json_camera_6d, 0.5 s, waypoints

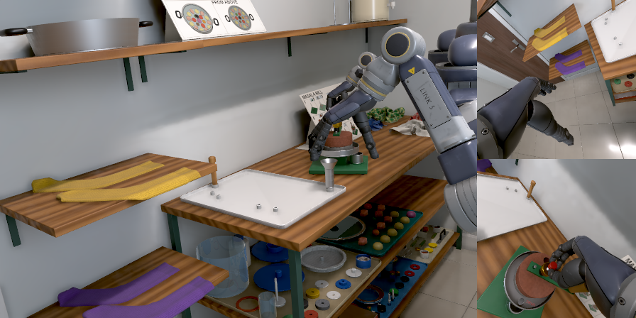R 394 -174 1759, 5 97 25, -96 -3 29, 7, tips 17 35 124, 25 60 126, 7 55 124, -10 43 56, -22 42 51. L 221 -12 917, 10 96 27, 93 1 -36, 96, tips 15 12 123, 21 -106 124, 4 -106 125, -13 -107 122, -28 -104 102. Base. Camera 567, -9 -96 -27
{"right": {"position": [0.394, -0.174, 1.759], "rotation": [-0.290, 0.251, -0.923, -0.956, -0.025, 0.293], "gripper": 0.007, "thumb": [0.017, 0.035, 0.124], "index": [0.025, 0.060, 0.126], "middle": [0.007, 0.055, 0.124], "ring": [-0.010, 0.043, 0.056], "little": [-0.022, 0.042, 0.051]}, "left": {"position": [0.221, -0.012, 0.917], "rotation": [0.347, -0.289, 0.892, 0.933, 0.008, -0.360], "gripper": 0.096, "thumb": [0.015, 0.012, 0.123], "index": [0.021, -0.106, 0.124], "middle": [0.004, -0.106, 0.125], "ring": [-0.013, -0.107, 0.122], "little": [-0.028, -0.104, 0.102]}, "base": [0.000, 0.000, 0.000]}

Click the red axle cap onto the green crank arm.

{"right": {"position": [0.395, -0.171, 1.759], "rotation": [-0.291, 0.252, -0.923, -0.955, -0.021, 0.295], "gripper": 0.000, "thumb": [0.020, 0.062, 0.113], "index": [0.021, 0.042, 0.119], "middle": [0.005, 0.044, 0.118], "ring": [-0.010, 0.043, 0.056], "little": [-0.021, 0.041, 0.052]}, "left": {"position": [0.221, -0.012, 0.917], "rotation": [0.347, -0.290, 0.892, 0.933, 0.009, -0.360], "gripper": 0.096, "thumb": [0.015, 0.012, 0.123], "index": [0.021, -0.106, 0.124], "middle": [0.004, -0.106, 0.125], "ring": [-0.013, -0.107, 0.122], "little": [-0.028, -0.104, 0.102]}, "base": [0.000, 0.000, 0.001]}
